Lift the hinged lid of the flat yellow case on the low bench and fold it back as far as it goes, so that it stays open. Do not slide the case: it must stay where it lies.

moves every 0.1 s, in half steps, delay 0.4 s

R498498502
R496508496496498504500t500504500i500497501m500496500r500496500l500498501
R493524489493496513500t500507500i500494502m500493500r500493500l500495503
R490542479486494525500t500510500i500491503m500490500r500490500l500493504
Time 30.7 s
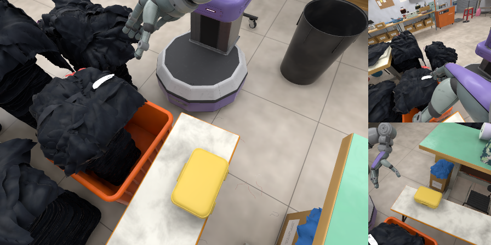C562 R467578343440567456462524589093t515490622i521603619m504605623r487605619l472601598e510548364

R487554469479490534500t500510500i500490503m500489500r500490500l500493503
R487558463473484539500t500511500i500489502m500489500r500490500l501493503
R488554461472480541500t500511500i500489501m500489500r500489500l501493503
R494548458467474539500t500505500i500497500m500499500r500495500l500495502
R500540458467470537500t501515499i500493501m500497500r500496500l500495502
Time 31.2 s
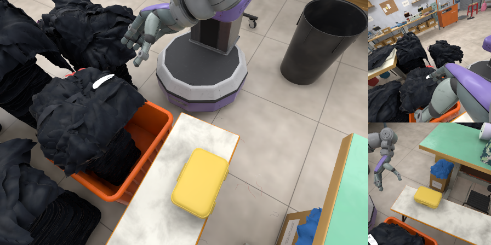C562 R465583339434556451456524587082t515499622i521596621m504596623r488596620l472596602e512555364

R506530457469464533500t500497500i500498500m500498500r500499500l499500500
R512526455468460529500t500498500i500498500m500496500r500498500l500498501
R520520454470458525500t500496500i500503500m500499500
R526518455472454521500t501514498i500495500m500496499
R534516455475450516500t500501500i500504500m500499500
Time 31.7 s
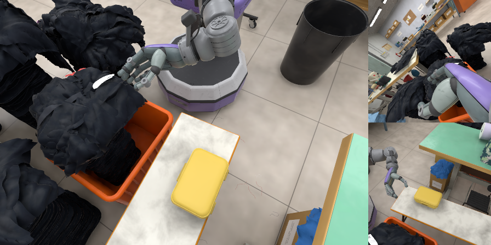C562 R463594328434518428432526569055t515515622i521584623m504587623r488585620l472586605e515581369

R538516456477448514500i500501499
R542518456481446510500t500503500i500501500m500499500
R544522458486444505500t500497500i500499500m500501500
R549526459492442501500
R551532461498442498500
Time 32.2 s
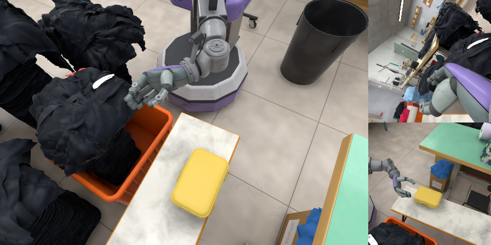C562 R471598315465489407408523532052t516516622i521584623m504583623r488584620l472585606e514598376

R549540465506442495500
R547546470511444493500
R540554474521448488500
R534560477527450488500
R525558484529456487500
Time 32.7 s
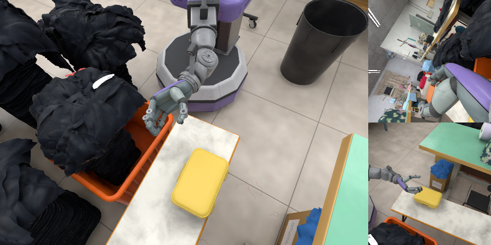C562 R484605304511480403404522485057t515512622i521584623m504584623r488584620l472585606e508608381

R511558491531468489500
R504554496533476489500
R496560496537480491500
R490570497545480490500
R482576500551484489500
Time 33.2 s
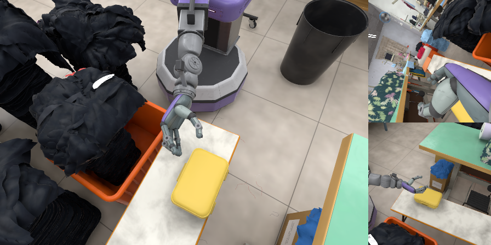C562 R495619298547494412419537454057t515511622i521584623m504584623r488584620l472585606e499611380

R474578504555490491500
R470576507558498493500
R469574509558502495500
R470570507558506499500
R474566504556508501500
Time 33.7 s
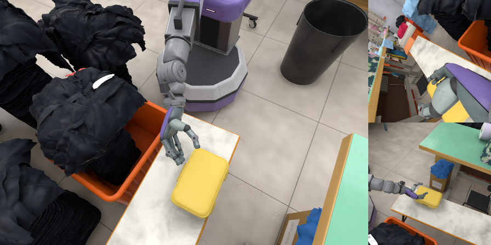C562 R494638298561519423431561460057t515511622i521584623m504584623r488584620l472585606e489610374

R482562502553510503500
R492556499547508504500
R501544494535506505500
R509534491525504506500
R511522491516502505500
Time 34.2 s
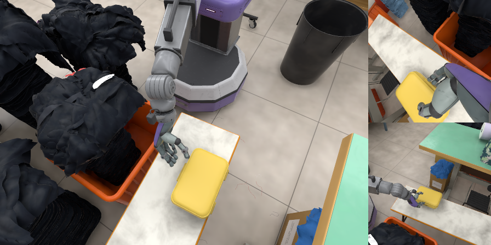C562 R486657300559551438433574496057t515511622i521584623m504584623r488584620l472585606e482609361

R509512493510500501500
R508506495
hold
hold
R500498500
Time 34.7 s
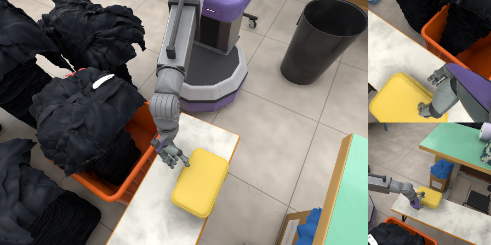C562 R487668299555567449431570517057t515511622i521584623m504584623r488584620l472585606e485612348

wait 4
R500496502
R498494502
hold
R498496502
hold
hold
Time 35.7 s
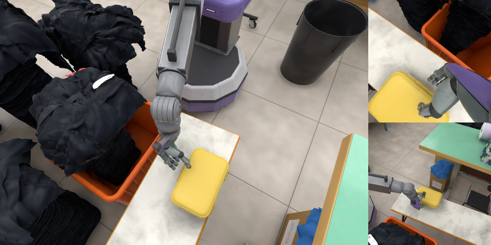C562 R488669298555567450431570518057t515511622i521584623m504584623r488584620l472585606e485613346

R504516496500500496500
R507532489499500492500
R513534485499500490500
R519524488497500490500
R519510492497500492500
R514500495
R508490497
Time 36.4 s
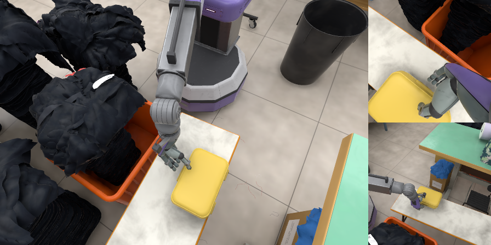C562 R488671297557566450432572517057t515511622i521584623m504584623r488584620l472585606e485615345

R504484500
R500476502
R500466500
R504452498
R510442497
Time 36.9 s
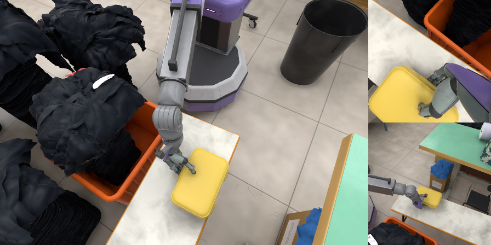C562 R492674295560562450436575517057t515511622i521584623m504584623r488584620l472585606e486618343

R517434492
R523432490500500502500i500499499
R531436487501500506500
R535444487501500512500
R539452484500502518500i499499500
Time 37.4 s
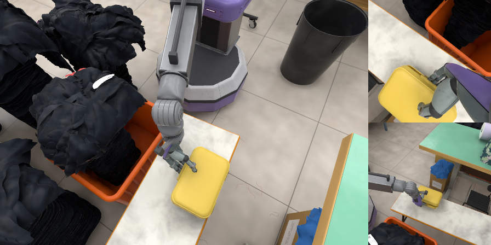C562 R493665294560562449436575517058t515511622i521584623m504584623r488584620l472585606e487611343

R543462482500504524500
R545470482503504530500
R545480484503504534500
R545484484501506538500i501500500
R545488484501506538500
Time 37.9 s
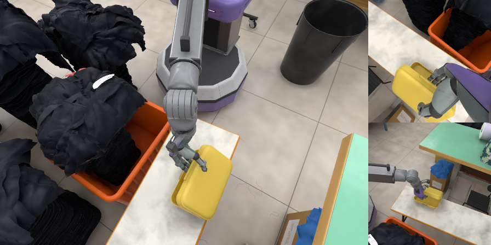C562 R500651291555567450431570518058t515511622i521584622m504584623r488584620l472585606e496598339

R543492484501504538500
R541494484501502536500
R539496484501502536500
R539496484499502534500
R539498486499502532500
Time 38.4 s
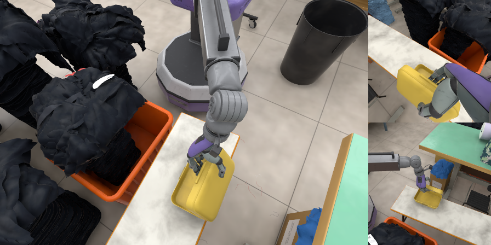C562 R510647286531581450414546522057t515511622i521583623m504584623r488584620l472585606e519594334

R535500487501502530500
R533502487500502526500
R529504489500500522500
R525506492500500518500
R521508492499500514500
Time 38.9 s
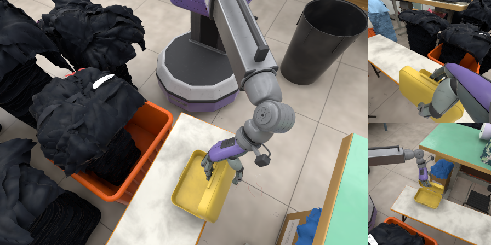C562 R519646282504586450405518524057t515511622i521583622m504584623r488584620l472585606e540598329

R519510490
R519510490500500502500
R517508492
R514508495
R508504497
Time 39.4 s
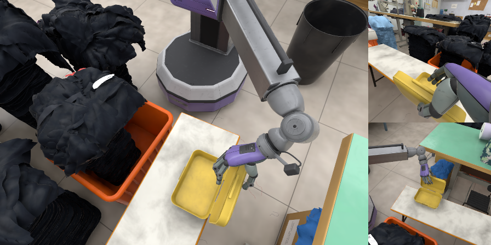C562 R526648279488586450403500524058t515511622i521583622m504584623r488584620l472585606e553604325

hold
hold
hold
R502486500t500497500i500503500m500503500r500503500l500503499
R506472499t500494500i500507500m500506500r500507500l500506498
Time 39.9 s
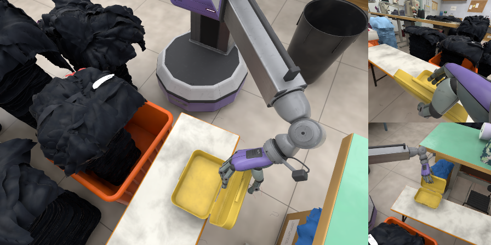C562 R530651277487586451403499524058t515511622i521583622m504584623r488584620l472585606e557607323

R510450501t500491500i500509499m500509500r500510500l500508497
R513432507t500492500i500508499m500508500r500509500l500507497
R516416517
R518410524
R516418527m500501500
R512434523
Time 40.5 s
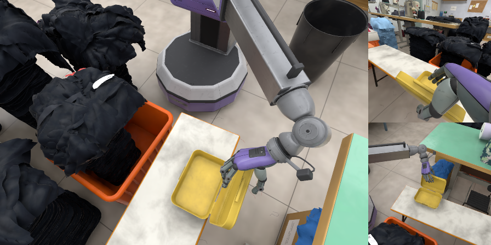C562 R531646277487586451403499524069t515505622i521590622m504590623r488590620l472591604e558603322

R505462514
R501484508
hold
hold
hold
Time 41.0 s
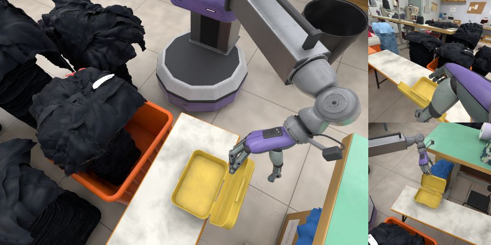C562 R535627282487586450403500524079t515500622i521595622m504595623r487596620l472595602e561586327

hold
hold
hold
hold
hold
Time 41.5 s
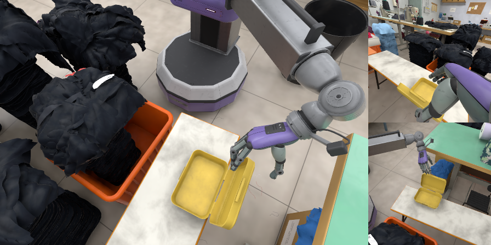C562 R535625283487586451403499524079t515500622i521595622m504595623r487596620l472595602e561585328

hold
hold
hold
hold
